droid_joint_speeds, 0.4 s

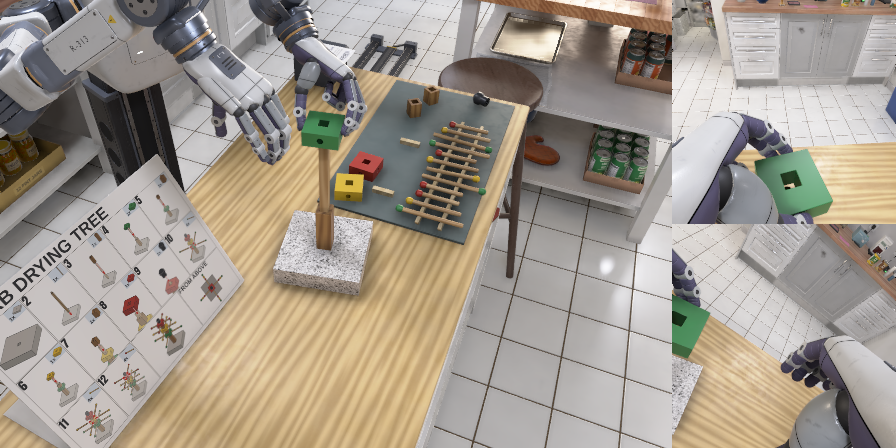R joints 101 33 -63 67 76 -89 14, 680 -207 381, -1 0 -100, 95 32 -1, 80, tips 15 -1 124, 21 95 125, 4 94 125, -12 95 122, -28 94 107. L joints 117 13 -104 83 68 -63 124, 679 -57 324, 33 -52 -78, -85 -53 0, 54, tips 16 -12 124, 24 -81 125, 6 -81 125, -10 -43 56, -22 -42 51. Torso joints 694. Base. Camera 1229 -622 882, -48 52 -70, 73 68 1

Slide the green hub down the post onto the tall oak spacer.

[0.00, 0.00, 0.00, 0.00, 0.00, 0.00, 0.00, 0.16, 0.000, 0.000, 0.000, 0.000, 0.000, 0.000, 0.000, 0.000, 0.000, 0.000, 0.000, 0.000, 0.000, 0.000, 0.000, -0.04, 0.01, -0.02, 0.03, -0.05, 0.01, 0.05, 0.59, 0.000, 0.000, 0.000, 0.000, 0.000, 0.000, 0.000, 0.000, 0.000, 0.000, 0.000, 0.000, 0.000, 0.000, 0.000, 0.000, 0.000, 0.000, 0.000]
